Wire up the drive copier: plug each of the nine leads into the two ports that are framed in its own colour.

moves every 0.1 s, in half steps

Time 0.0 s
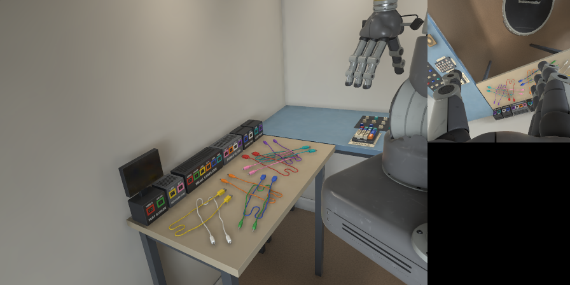C523 R614562483500600500411500454152t500408676i530590678m500590678r470590678e602458391

hold
Ri500503499r500503499
Ri500513494r500513494
Ri500520490r500520490
Ri500527483r500527483
Ri500521485r500521485
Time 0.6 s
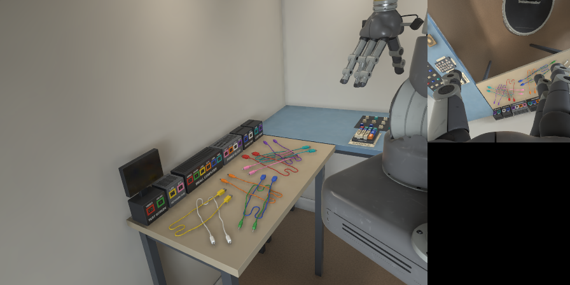C523 R614562483500600500411500454152t500407676i530615665m500590678r470615665e602458391

Ri500513490r500513490
Ri500507494r500507494
hold
Rt500501500m500499500
R500498500t500509500m500491500
R500496500t500512500m500488500
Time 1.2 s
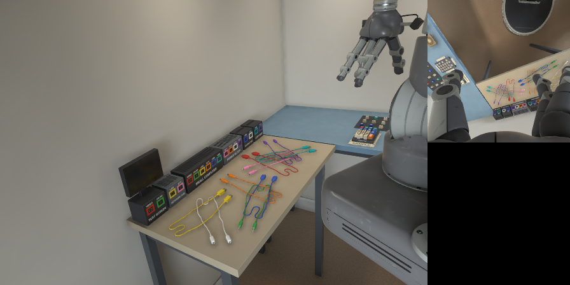C523 R614561483500600500411500454147t500413677i530625657m500584679r470625657e602458391

R500496500t500511499m500489499
Rt500509499m500490499
R500498500t500507500m500489500
Rt500507500m500488500
Rt500507500m500488500
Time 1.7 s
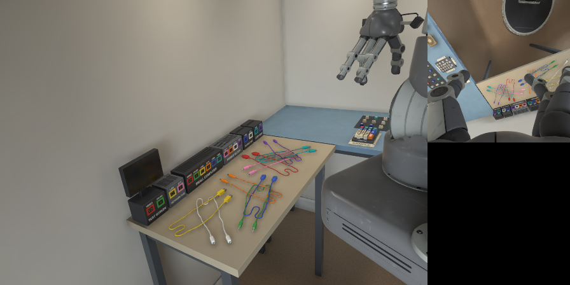C523 R614561483500600500411500454116t500426676i530625657m500565678r470625657e601458391

Rt500507500m500488500 B500500499
Rt500508500m500488500 B500500493
Rt500508499m500488500 B500500482
Rt500509499m500488496 B500500470
R502500499t500509500m500488491 B500500460
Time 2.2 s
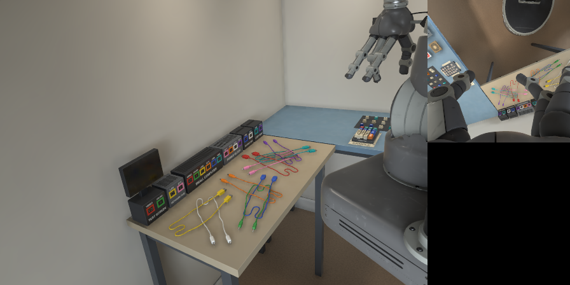C523 R623561481500600500409500460085t500437676i530625657m500546676r470625657e603458390

Rt500510500m500487484 B500500451
R502500500t500510500m500488486 B500500443
R502500500t500510500m500489492 B500500436
Rt500511493m500491497 B500500430
Rt500512489 B500500427
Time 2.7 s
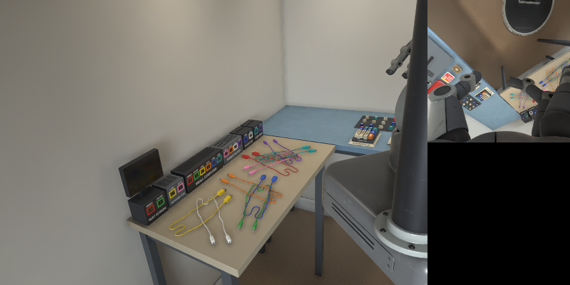C523 R652561469500600500401500483051t500453673i530625657m500528660r470625657e611458386

R500500498t500512485 B500500424
Rt500512487 B500500424
Rt500510492 B500500425
Rt500507497 B500500428
Rt500505500 B500500432
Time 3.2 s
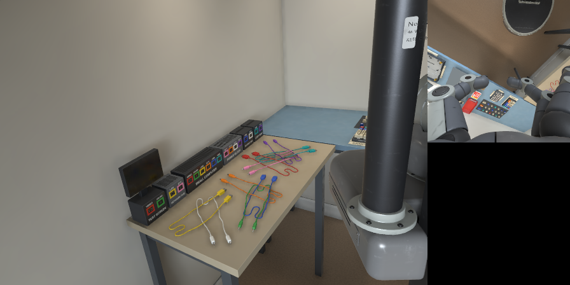C523 R682561446500600500401500512033t500469657i530625657m500526660r470625657e618458379

Rt500497503i500498502m500492497r500498502 B500500438
Rt500502501i500500501m500499500r500500501 B500500445
Rm500501501 B500500453
R499500503 B500500463
B500500474
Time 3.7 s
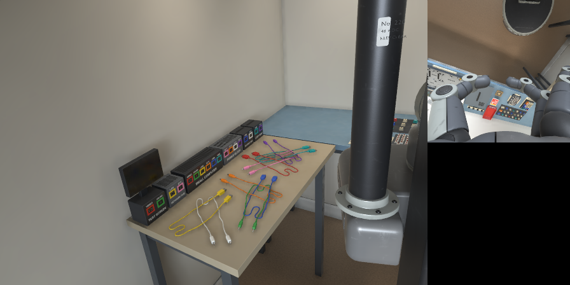C523 R697561428500600500405500530030t500471658i530623658m500525660r470623658e623458373

Ri500501499m500501500r500501499 B500500485
R498500501 B501500495
Ri500502498r500502498 B506500500
B515500501
R500500504 B525500500
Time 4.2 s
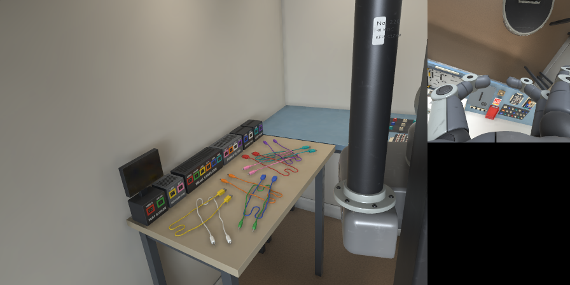C523 R699561430500600500405500531030t500472658i530623659m500525660r470623659e624458375

B534500500
B542500500
B549500500
B555500500
B560500500
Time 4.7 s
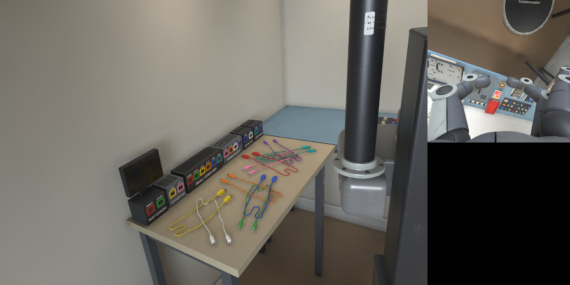C523 R708561456500600500405500531030t500472658i530623659m500525660r470623659e631458398

B564500500
B566500500
B567500500
B566500500
B564500500
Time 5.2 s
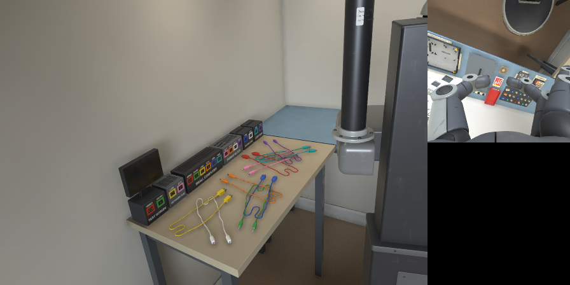C523 R719561491500600500405500532030t500472658i530623659m500525660r470623659e643458433

B560500500
B556500500
B550500500
B544500500
B536500500
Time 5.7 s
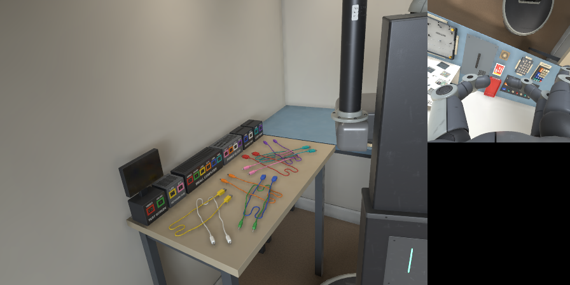C523 R728561518500600500405500532030t500472658i530623659m500525660r470623659e653458461

B527500499
B517500499
B508500500
B502500503
B500500509
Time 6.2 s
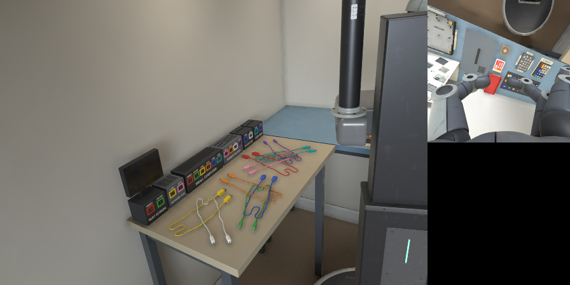C523 R730561525500600500405500531030t500472658i530623659m500525660r470623659e655458470

B500500518
B500500527
B500500535
R498500501 B500500542
B500500549
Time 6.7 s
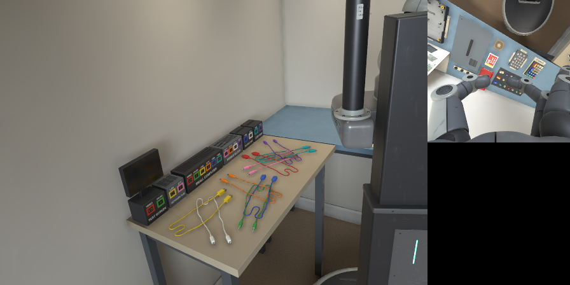C523 R720561538500600500402500519030t500472658i530623659m500525660r470623659e653458473

B500500555
B500500560
R498500501 B500500566
B500500571
B500500574
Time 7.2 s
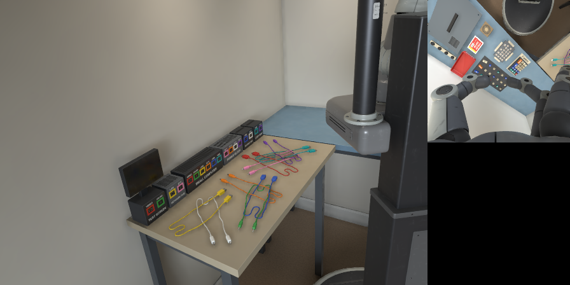C523 R695561560500600500400500493030t500472658i530623659m500525660r470623659e648458480

B500500576
B500500578
B500500580
B500500581
B500500580
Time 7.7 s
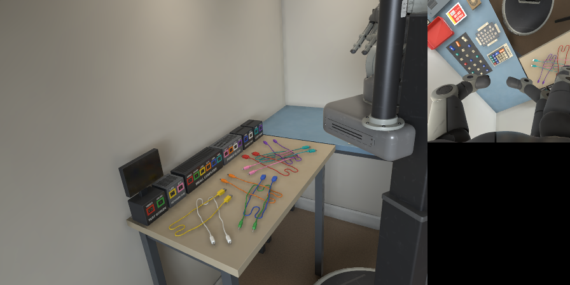C523 R659561577500600500407500463030t500472658i530623659m500525660r470623659e638458487

B500500578
B500500575
B500500572
B500500568
B500500563
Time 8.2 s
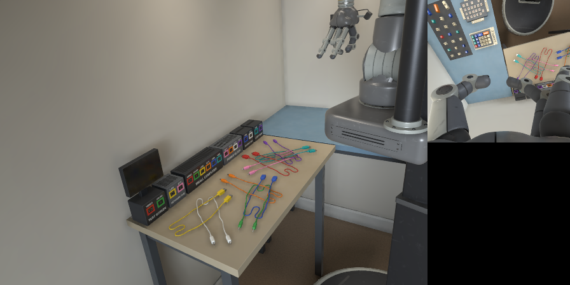C523 R623561583500600500421500439030t500472658i530623659m500525660r470623659e628458490

B500500557
B500500551
B500500545
B500500537
R502498501 B500500529
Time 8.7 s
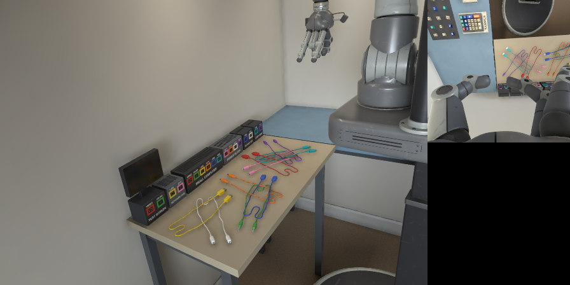C523 R601561581500600500433500426030t500472658i530623659m500525660r470623659e621458491

B500500522
R503500500 B500500514
hold
hold
R502500501
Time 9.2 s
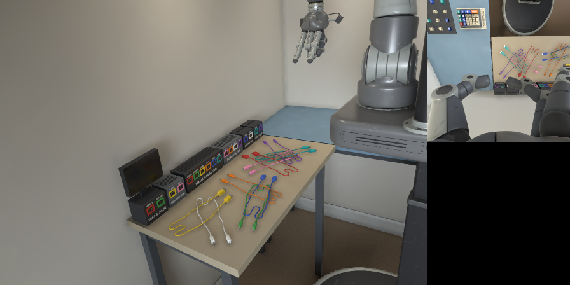C523 R597561580500600500436500424030t500472658i530623659m500525660r470623659e620458490

hold
hold
hold
R487510497
R471522492
R452536487
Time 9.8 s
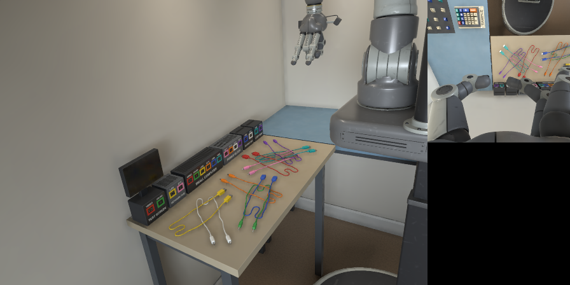C523 R594563580500600500435500424030t500472658i530623659m500525660r470623659e620458491

R436548484
R421560480
R408568477
R402572475
R400574474
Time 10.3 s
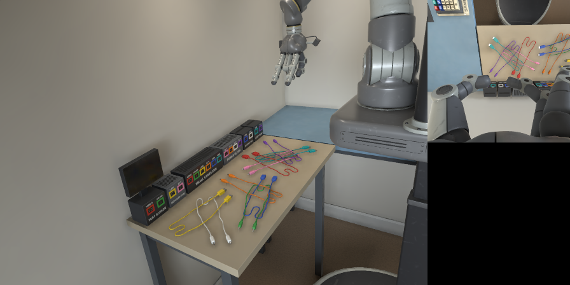C523 R571581574501600500435500424030t500472658i530623659m500525660r470623659e617462502

R402572475
R406570476
R419562479
R434550483
R452536487
